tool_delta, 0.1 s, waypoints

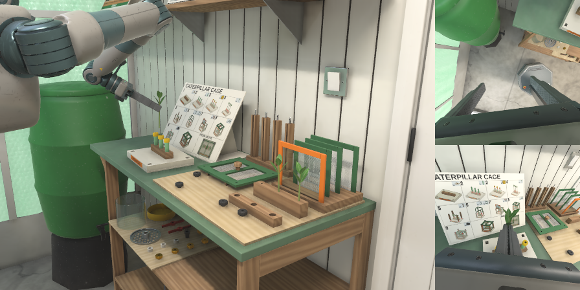R -229 252 1454, 83 53 17, 19 1 -98, 2. L -773 118 1493, 0 100 0, 86 0 -52, 128. Base. Camera 456, 0 26 96, 100 0 0

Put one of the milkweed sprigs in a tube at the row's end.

R478478495506504494498 L500500500500500500500 B500500500
